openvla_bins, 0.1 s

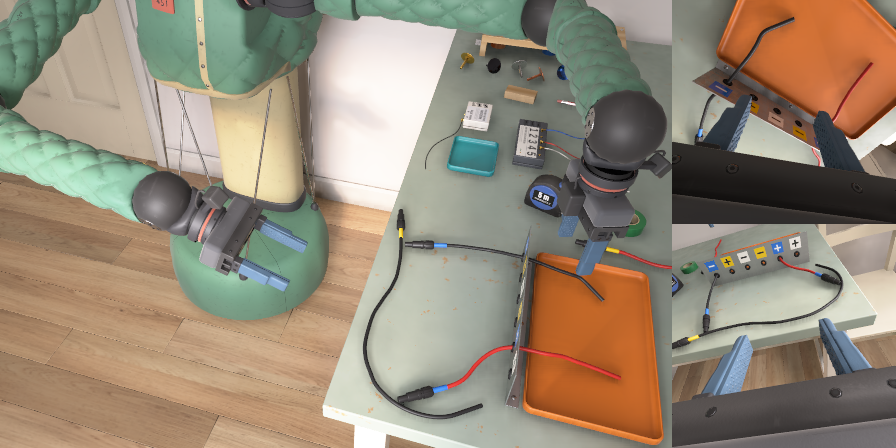R -70 58 898, 89 45 5, -29 66 -69, 70. L 346 34 863, -1 72 69, 6 69 -72, 66. Camera 761, -1 -73 -69

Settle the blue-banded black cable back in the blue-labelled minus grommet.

128 128 128 128 128 128 163 131 130 140 128 137 142 118
